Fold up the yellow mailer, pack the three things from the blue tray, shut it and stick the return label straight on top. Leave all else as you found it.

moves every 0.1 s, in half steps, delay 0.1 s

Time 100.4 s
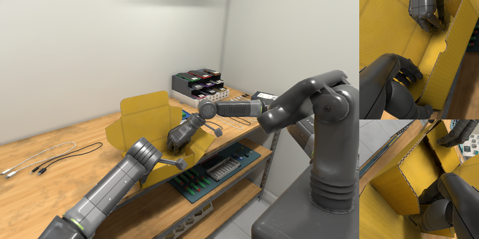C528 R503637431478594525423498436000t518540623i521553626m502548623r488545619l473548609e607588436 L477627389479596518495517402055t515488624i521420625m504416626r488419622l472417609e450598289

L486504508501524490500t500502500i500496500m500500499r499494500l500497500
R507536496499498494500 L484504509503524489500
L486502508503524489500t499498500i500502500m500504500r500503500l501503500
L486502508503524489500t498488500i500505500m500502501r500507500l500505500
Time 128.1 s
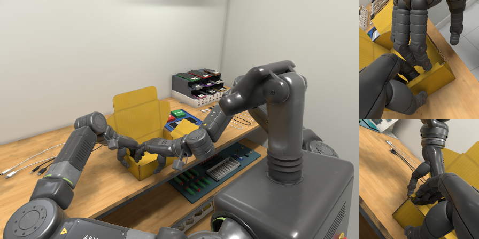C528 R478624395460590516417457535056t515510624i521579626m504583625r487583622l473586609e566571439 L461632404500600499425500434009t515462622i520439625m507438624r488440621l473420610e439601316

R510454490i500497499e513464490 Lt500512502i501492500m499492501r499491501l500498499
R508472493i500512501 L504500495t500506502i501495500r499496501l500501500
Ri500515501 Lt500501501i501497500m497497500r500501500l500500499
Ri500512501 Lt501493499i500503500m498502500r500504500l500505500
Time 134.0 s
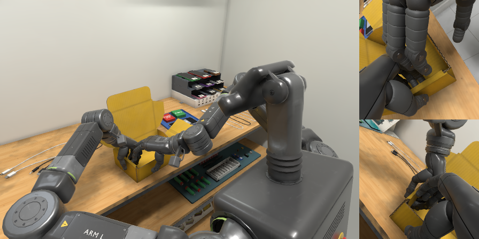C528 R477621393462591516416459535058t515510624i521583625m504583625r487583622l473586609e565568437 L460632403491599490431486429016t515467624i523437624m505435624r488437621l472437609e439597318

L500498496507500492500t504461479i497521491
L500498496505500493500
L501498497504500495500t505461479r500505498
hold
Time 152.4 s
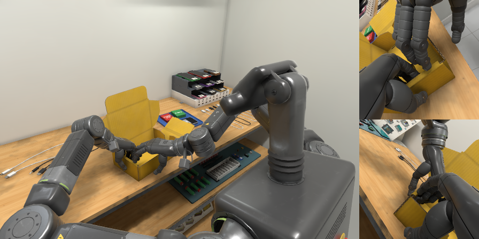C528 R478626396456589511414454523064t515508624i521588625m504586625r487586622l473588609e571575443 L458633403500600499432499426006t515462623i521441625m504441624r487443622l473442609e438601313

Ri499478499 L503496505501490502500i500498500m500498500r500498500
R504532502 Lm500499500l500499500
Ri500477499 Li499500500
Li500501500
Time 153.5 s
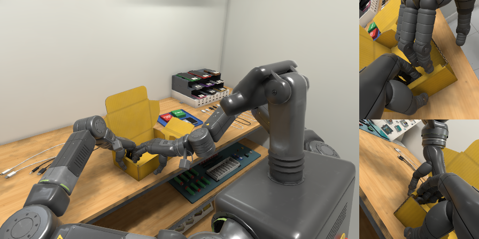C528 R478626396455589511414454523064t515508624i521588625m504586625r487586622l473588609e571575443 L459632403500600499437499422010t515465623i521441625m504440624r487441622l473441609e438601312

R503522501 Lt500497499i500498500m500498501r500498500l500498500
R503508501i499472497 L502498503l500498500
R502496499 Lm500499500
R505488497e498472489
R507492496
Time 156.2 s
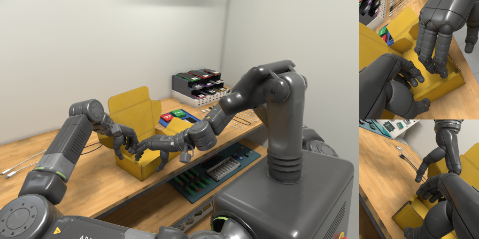C528 R480621394460591511412459524063t515508624i521586625m504586625r487586622l473588609e572569441 L458617402502600500438501421030t515476624i521431625m504431625r487430621l473428609e438594312

L415482429506502483500
L407494438506502483500e497510458
L406508453506502483500
L407526480506500483500
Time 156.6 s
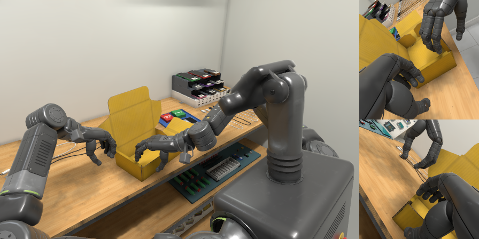C528 R480622394461591511412459524063t515508624i521586625m504586625r487586622l473588609e572569441 L442614389513599504438512422030t515476624i521431625m504431625r487430621l473428609e436596301

R502498503 L416544507504500484500
R496500509500498500500 L441558546504500484500
R493500516499498498500 L470560573505502485500
R490500519498496497500 L506552591507502484500
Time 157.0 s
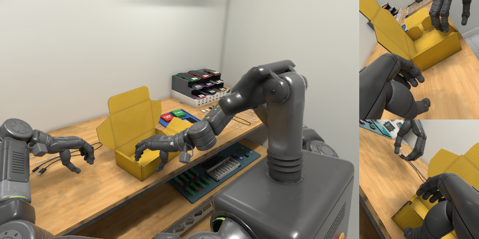C528 R479622395461591511412459524063t515508624i521586625m504586625r487586622l473588609e573569442 L426621389525597508440522423030t515476624i521431625m504431625r487430621l473428609e437600306

R490500519 L530538596507500484500
R489500518501496497500 L551522593507500484500e525512580
R490500515501496497500 L563508589507500484500e525508571
R494500510499498498500 L573496583505500485500
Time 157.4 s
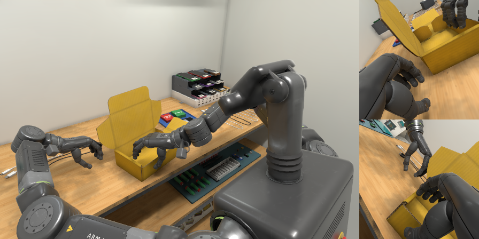C528 R477622398462592509411461522063t515508624i521586625m504586625r487586622l473588609e574570442 L430630407536593512443532424030t515476624i521431625m504431625r487430621l473428609e441604323

L570488570505500485500
L549488545
L523494519
hold
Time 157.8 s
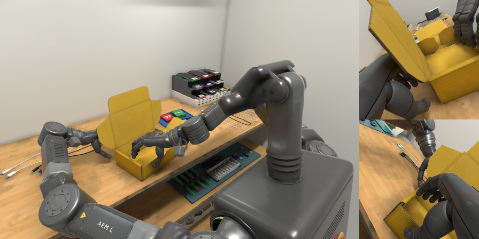C528 R476622400463593508410462522063t515508624i521586625m504586625r487586622l473588609e574570442 L442629421544589515446540426030t515476624i521431625m504431625r487430621l473428609e445606333

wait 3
L503496498
hold
L503496498
L503496498
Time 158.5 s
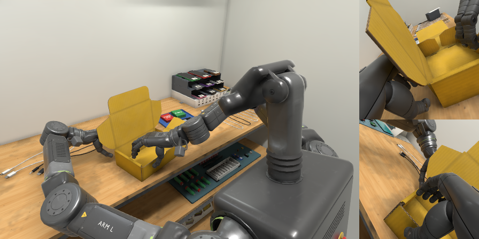C528 R476622400463593508410462522063t515508624i521586625m504586625r487586622l473588609e574570442 L442628421544588515446540426030t515476624i521431625m504431625r487430621l473428609e445606333

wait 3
R498498501 L507496496
R493498504501500497500 L510496494
R491498505 L514496492
R491498508 L511496491
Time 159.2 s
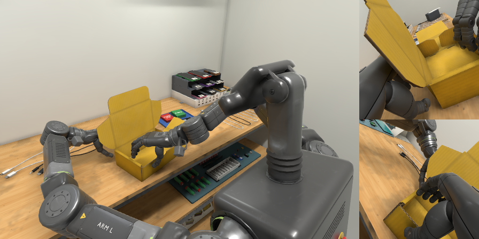C528 R476622400463593508410462522063t515508624i521586625m504586625r487586622l473588609e574570442 L443628421544588515446540426030t515476624i521431625m504431625r487430621l473428609e445606332

R492498507499500498500e494492494 L511496491
R491498508e495494496 L514496492
R493498504499500498500 Li500500501
Rt499503500
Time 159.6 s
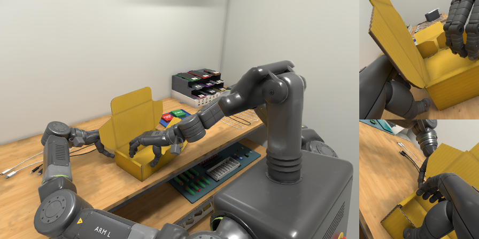C528 R474623401465593508409464522065t516506624i521586625m504586625r487586622l473588609e573569441 L445628420544589515446540426030t515476624i521431625m504431625r487430621l473428609e443607329

Rt499504500
hold
Rt499505500
R503498501500500496500 Li501499500
R500500500497500488500t498505500
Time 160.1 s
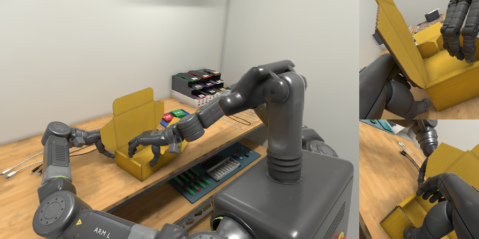C528 R473623401466594508409465522065t516506624i521586625m504586625r487586622l473588609e573569441 L445628419544588516446540426030t515476624i521431626m504431625r487430621l473428609e443607328

R500504500496500486500
R500510500t498505500 Li500499500
R503514501 Li500499500
R504520502
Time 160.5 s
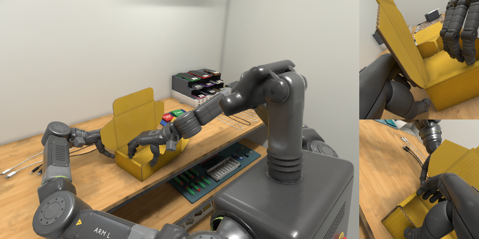C528 R473623401472596506407471522064t515507624i521586625m504586625r487586622l473588609e572567440 L445628419544588516446540426030t515476624i521431625m504431625r487430621l473428609e443607328

R502524503
R502526503 Li501498500
hold
Ri500497501
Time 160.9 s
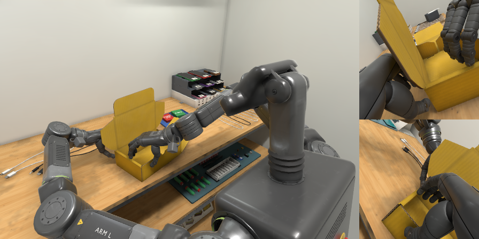C528 R473624401470595506407469522063t515509624i521588625m504586625r487586622l473588609e572568441 L446628419544589516446540426030t515476624i521431625m504431625r487430621l473428609e443607329

Ri500496501
Rt499503501
Ri500495501 Li501498501
hold
Rt499503500
R499524503t500505499m500499500r500496500l500496500
R499528503t501513499i500492500m500496500r500495500l500495500
R501532502t501522498i500487500m500494500
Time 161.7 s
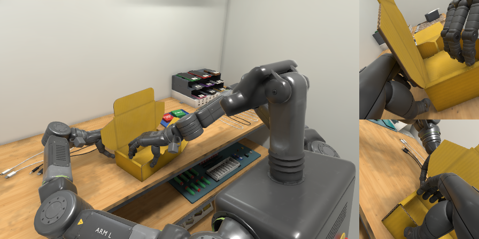C528 R473624401469595506408468522063t515508625i521587625m504586625r487586622l473587610e572569441 L445628419544589516446540426030t515476624i521431626m504431625r487430621l473428609e444607329

Rt501517499i500490500m500496500 Li502497500
R499530503t500511499i500492500m500499500
Rt500506500i500493501m500502500
Rt500503500i500494501m500503500
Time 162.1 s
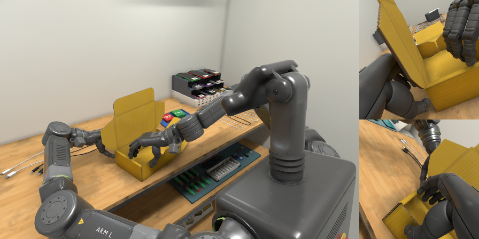C528 R474624401468595506408468522059t516511624i521589625m504581625r487582622l473583609e572570441 L445628419544589516446540426030t515476624i521431625m504431625r487430621l473428609e444607329

Rt500502500i500495501m500503500 Li501497501
Rt499501500i500496500
Rt499500500i500497500m500502500
R499524503t499500500
R501512502t499500500i500498501
R500502500t499500500
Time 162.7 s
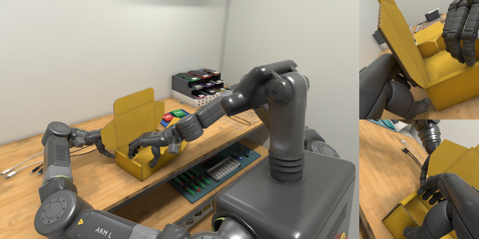C528 R473624401468595506408468522064t516508624i521588624m504585625r487581622l473583609e572570441 L445628419544589516446540426030t515476624i521431625m504431625r487430621l473428609e444607329

R500494500e492480491
R502490499501500497500t499500500
R505492497503500510500 Li500498500
R507492496504500514500t500502500
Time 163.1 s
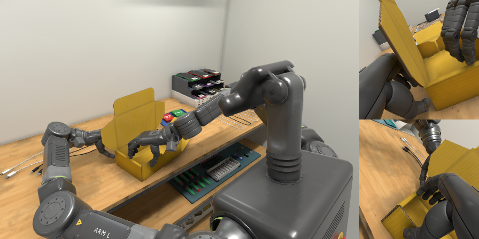C528 R473623402470595506407470522064t515506624i521586625m504585625r487581622l473583609e572567440 L445628419544588515446540426031t515476624i522429626m504431625r487430621l473428609e443608328

R507496496503500510500t500502500m500501500r500505500l500505500 Li499500500
R503496498
Rt499502500 Li500501500
Rt499502500 Li500501500
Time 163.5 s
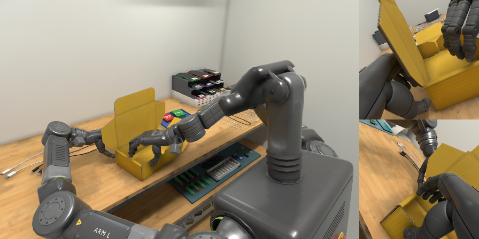C528 R473622401465593508409464521064t515506624i521586625m504586625r487585622l473588609e573569441 L445628419544588515446540426031t515476624i521429626m504431625r487430621l473428609e443607328

Rt499502500
Li500501500
R509496495499502503500t499502500 L497500502i500501500
R518490487501502506500 L481502507
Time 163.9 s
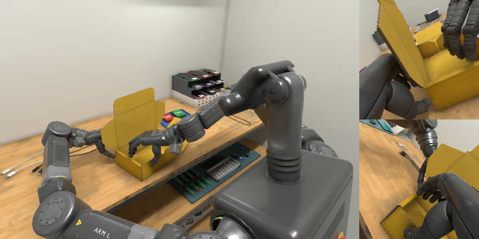C528 R473622401465593508409464521064t515507624i521586625m504586625r487586622l473588609e573569441 L445628419544588515446540426031t515476624i521430626m504431625r487430621l473428609e443607328

R527470491500496504500 L462500490499498505500t500505500i500495499m500495500r500495500l500495500
R527438507500486496500t501500500e550456499 L447496457496496514500
R528424525499480491500t501505500i500495500m500495500r500495500l500496500e572446500 L440488424493494520500i500496500
R535436537499476491500e577460502 L442484407491492524500
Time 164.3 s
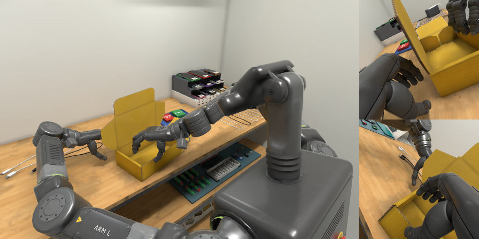C528 R477615401465593507408464517062t515509624i521586625m504586625r487586622l473588609e577566442 L437628415539591515445536425039t515480624i521426625m504426625r487426622l473424609e443606329

R542464549500476493500i500495500m500495500r500495500l499496500 L450478402491492524500
R546478556501476495500t500504500i500495500m500495500r500495500l499497500 L464466401491494524500e476472406
R546484556501478495500t500504500i500497500m500499500l500496500 L491454408491494524500
R548488555501478495500t501519497i500490499m500496499 L525444416491494524500
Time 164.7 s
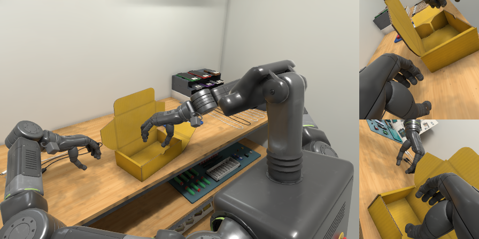C528 R485608410468595502405468502049t515514624i521579625m504579625r487579622l472582610e593561443 L427624396524597511444523420040t515481624i521425625m504426625r487425622l473423609e438602312

R550490554501476495500t500501500i500499500m500500501 L563442441491492524500
R550494554501476495500t500512498i500493499m500494500 L590450471491492524500
R548496555503476494500t499492501i500504501m500500501 L604464509490492519500t500506500i500494500m500494500r500494500l500494500
R547498558503476494500e542542513 L606476543491490512500t500508500i500492500m500492500r500492500e502470527
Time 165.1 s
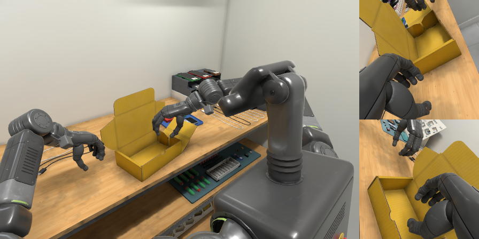C528 R494606420471596498405471488034t515525623i521573625m504576625r487578622l473580609e605566446 L438614386508600506446509416040t515481624i521425625m504425625r487425622l473423609e436596296

R548498555503476494500m500502500e534542511 L600486565492486507500l500494500
R548498555501476495500i500501500e532536507 L598498573493484504500l500496500
R549500553501476495500 L599508572493484504500l500498500
R546500552501478495500 L598516570493484504500
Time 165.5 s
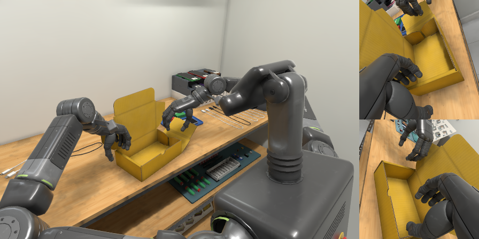C528 R502606430475597496406475475045t515517624i521577626m504577625r487578622l473580609e613574448 L455612396502600501453502412055t515488624i521418625m504418625r487418621l473416609e437591303

R546500552503478494500 L596526570496484505500
R543500551503478494500 L592536567496484505500
R544500553503476494500 L572550553498488504500
R543502551501476495500 L541566527e507518533
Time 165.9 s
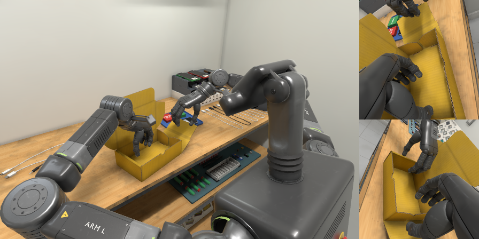C528 R512607441480598493411479459045t515517624i521577626m504577625r487578622l473580609e617579449 L475618411499600496463496407056t515489624i521418625m504418625r487417621l473415609e440589318

R543500551501478495500e499508503 L512578505500498500500e498532504
R542500549502478492500 L500584496e495540496
R542498549503478494500 L498572497e497536495
R544502548503476494500 L501552497
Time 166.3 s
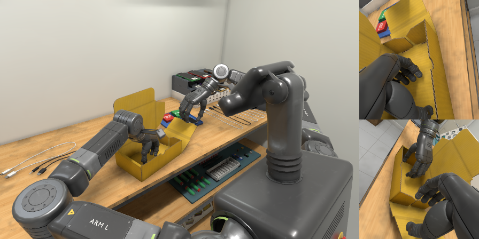C528 R519607451484598492417482448045t515517624i521577626m504577625r487578622l473580609e618581449 L478631414499600496465495407056t515489624i521418625m504418625r487417621l473415609e440594322

R536502542501482495500 L500528496500504500500
R519500521 L499512494500510500500
L495512491498516501500
L495512491497518499500
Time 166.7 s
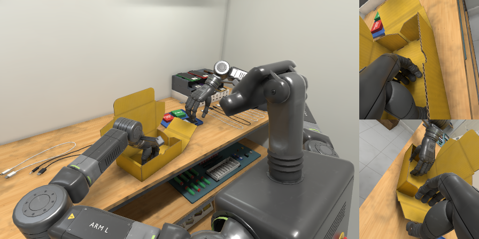C528 R526608458488599491423485438045t515517624i521577626m504577625r487578622l473580609e616582449 L478637414499600498461497408056t515489624i520418625m504418625r487417621l473415609e440597321

L497512490496518500500
R501498497500498500500 L498510489496518500500m500500501
L498514489495516503500i501502500
L498522489
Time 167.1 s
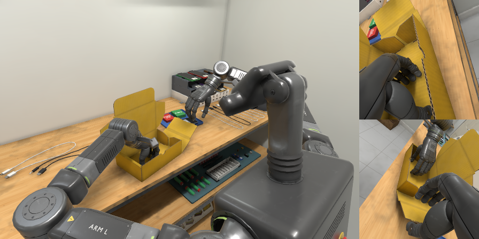C528 R526608458489599491423485438045t515517624i521577626m504577625r487578622l473580609e616582449 L477637413499600498451498413057t515489624i520416625m504417625r487417621l473415609e440598321

L499526491i502503500m501500501
L499526491494502501500i502504501m501500501
hold
Li501504501
